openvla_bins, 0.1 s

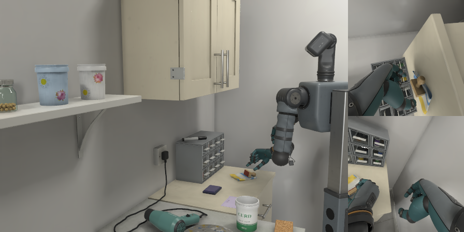R 576 147 1980, -15 99 7, -47 -13 88, 20, tips 15 23 124, 15 71 126, 6 43 75, -10 40 66, -21 39 60. L 423 276 1924, -78 61 -13, 26 14 -95, 45, tips 15 -5 124, 15 -88 125, 6 -43 74, -10 -40 66, -21 -39 60. Camera 621, -1 -99 -15

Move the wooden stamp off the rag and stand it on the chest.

128 128 128 128 128 128 52 128 128 128 128 128 128 128 128 128 128 128 128 128 128 128 125 134 128 128 128 128 121 128 128 128 128 128 128 128 128 128 128 128 128 128 128 128
